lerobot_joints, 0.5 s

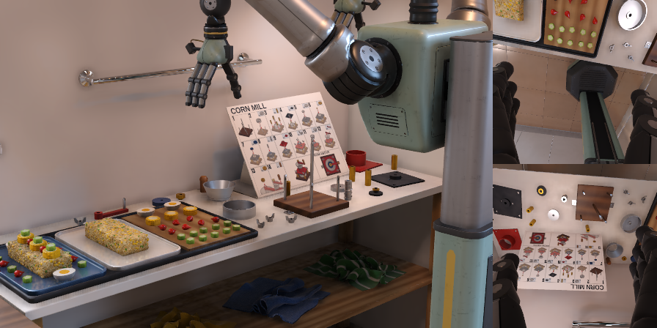R joints -17 143 46 111 -79 48 56, 449 -259 485, 8 0 -100, -3 100 0, 126, tips 0 -75 145, 23 74 147, 0 74 147, -23 74 147. L joints 143 32 -130 106 -72 40 -116, 504 216 384, 0 0 -100, 0 -100 0, 126, tips 0 76 145, 23 -74 147, 0 -74 147, -23 -74 147. Torso joints 755. Base. Camera -925 1640 748, 66 -71 -26, -73 -68 0
{"right_j1.pos": -16.6, "right_j2.pos": 142.8, "right_j3.pos": 45.8, "right_j4.pos": 111.4, "right_j5.pos": -78.8, "right_j6.pos": 48.2, "right_j7.pos": 56.0, "right_grip.pos": 100, "right_thumb_x.pos": 0.0, "right_thumb_y.pos": -75.3, "right_thumb_z.pos": 145.1, "right_index_x.pos": 23.0, "right_index_y.pos": 73.6, "right_index_z.pos": 146.7, "right_middle_x.pos": 0.0, "right_middle_y.pos": 73.6, "right_middle_z.pos": 146.7, "right_ring_x.pos": -23.0, "right_ring_y.pos": 73.6, "right_ring_z.pos": 146.7, "left_j1.pos": 143.3, "left_j2.pos": 32.3, "left_j3.pos": -129.5, "left_j4.pos": 106.1, "left_j5.pos": -72.1, "left_j6.pos": 39.6, "left_j7.pos": -115.6, "left_grip.pos": 100, "left_thumb_x.pos": 0.0, "left_thumb_y.pos": 75.7, "left_thumb_z.pos": 144.9, "left_index_x.pos": 23.0, "left_index_y.pos": -74.0, "left_index_z.pos": 146.6, "left_middle_x.pos": 0.0, "left_middle_y.pos": -74.0, "left_middle_z.pos": 146.6, "left_ring_x.pos": -23.0, "left_ring_y.pos": -74.0, "left_ring_z.pos": 146.6, "t1.pos": 755.4, "forward.pos": 0.0, "left.pos": 0.0, "turn_left.pos": 0.0}

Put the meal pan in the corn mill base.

{"right_j1.pos": -4.8, "right_j2.pos": 138.1, "right_j3.pos": 31.9, "right_j4.pos": 110.3, "right_j5.pos": -78.3, "right_j6.pos": 45.7, "right_j7.pos": 41.0, "right_grip.pos": 100, "right_thumb_x.pos": 0.0, "right_thumb_y.pos": -75.3, "right_thumb_z.pos": 145.1, "right_index_x.pos": 23.0, "right_index_y.pos": 73.6, "right_index_z.pos": 146.8, "right_middle_x.pos": 0.0, "right_middle_y.pos": 73.6, "right_middle_z.pos": 146.8, "right_ring_x.pos": -23.0, "right_ring_y.pos": 73.6, "right_ring_z.pos": 146.8, "left_j1.pos": 143.2, "left_j2.pos": 32.3, "left_j3.pos": -129.5, "left_j4.pos": 106.2, "left_j5.pos": -72.1, "left_j6.pos": 39.4, "left_j7.pos": -115.5, "left_grip.pos": 100, "left_thumb_x.pos": 0.0, "left_thumb_y.pos": 75.7, "left_thumb_z.pos": 144.9, "left_index_x.pos": 23.0, "left_index_y.pos": -74.0, "left_index_z.pos": 146.6, "left_middle_x.pos": 0.0, "left_middle_y.pos": -74.0, "left_middle_z.pos": 146.6, "left_ring_x.pos": -23.0, "left_ring_y.pos": -74.0, "left_ring_z.pos": 146.6, "t1.pos": 756.3, "forward.pos": 0.0, "left.pos": 0.0, "turn_left.pos": 0.0}
